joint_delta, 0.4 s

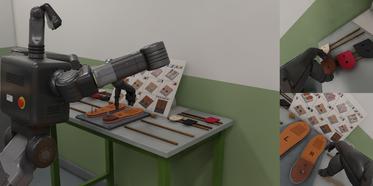R joints 122 40 -114 135 61 -74 101, 414 -111 92, 0 2 -100, 100 1 0, 74, tips 15 2 124, 24 91 126, 7 92 125, -10 42 63, -21 39 58. L joints 102 61 -105 84 70 -50 42, 609 409 37, 0 0 -100, -99 -15 0, 61, tips 16 -9 124, 23 -85 126, 6 -85 126, -10 -40 60, -21 -40 55. Torso joints 216. Base. Camera -690 -1274 582, 70 67 -26, 69 -72 -1

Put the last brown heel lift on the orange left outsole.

R498584461354521611294501t500499500i500500500m500500500r500500501l500500501 L536529513679435409626485t501486499i499508500m500508499r500499497l500499498 B500500500
